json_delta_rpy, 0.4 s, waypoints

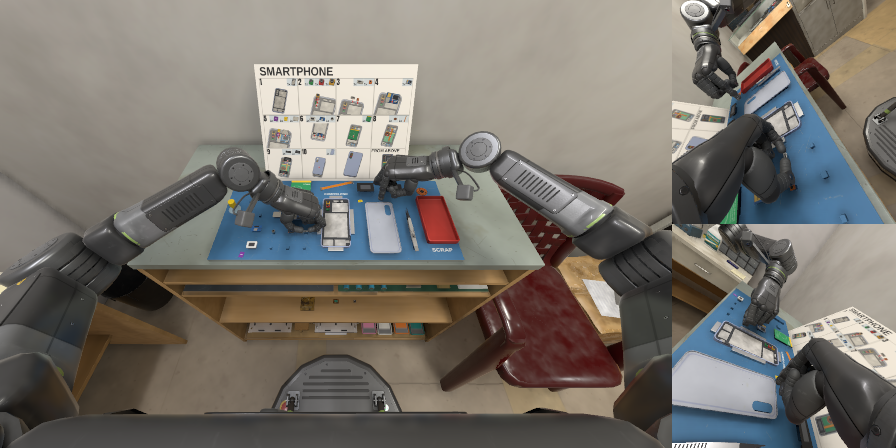R 505 -119 66, 9 33 -94, 24 91 34, 0, tips 21 45 80, 17 48 125, 6 44 75, -10 40 66, -23 39 60. L 432 72 16, 1 -2 -100, -8 100 -2, 2, tips 18 -34 106, 18 -57 108, 7 -44 69, -10 -40 61, -21 -39 56. Base. Head 0 50. Camera 90 -1 494, 61 0 -79, 0 -100 0

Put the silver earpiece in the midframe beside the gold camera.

{"right": {"position": {"x": 0.0, "y": -0.1, "z": 0.0}, "thumb": {"thumb_x": -0.1, "thumb_y": -0.1, "thumb_z": -0.1}, "index": {"index_x": 0.5, "index_y": 0.3, "index_z": 0.5}, "middle": {"middle_x": 0.0, "middle_y": -0.7, "middle_z": 0.5}, "ring": {"ring_x": 0.0, "ring_y": 0.0, "ring_z": -0.1}, "little": {"little_x": 0.1, "little_y": -0.5, "little_z": 0.1}}, "left": {"position": {"x": 15.2, "y": -9.7, "z": 21.3}, "rotation": {"roll": 0.8, "pitch": -1.9, "yaw": 0.0}, "grip": 0.00, "thumb": {"thumb_x": -0.2, "thumb_y": -3.1, "thumb_z": -1.9}, "index": {"index_x": 1.0, "index_y": 3.9, "index_z": -2.0}, "middle": {"middle_x": 0.0, "middle_y": 0.0, "middle_z": -2.0}, "ring": {"ring_x": 0.0, "ring_y": -1.0, "ring_z": -1.5}, "little": {"little_x": 0.2, "little_y": -0.4, "little_z": -0.8}}, "base": {"forward": 0.0, "left": -0.1, "turn_left": 0.0}, "head": {"pan": -0.1, "tilt": -0.1}}
